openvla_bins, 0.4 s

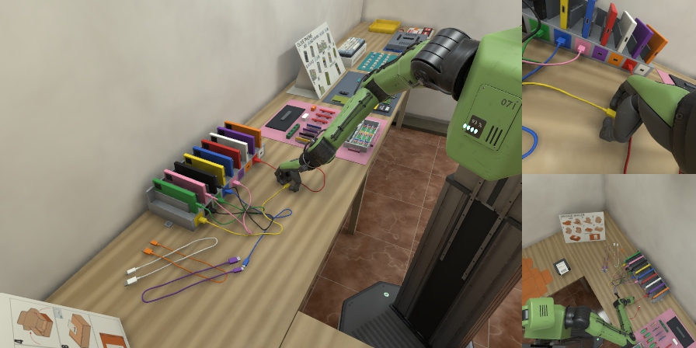R 91 50 1195, -8 84 54, -68 -44 58, 13, tips 17 27 107, 17 67 108, 6 43 74, -10 40 66. Base. Camera 789, -2 -78 -63

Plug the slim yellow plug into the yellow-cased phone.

129 131 131 130 129 126 35 128 128 128 128 128 128 128 128 128 128 128 128 128 128 128
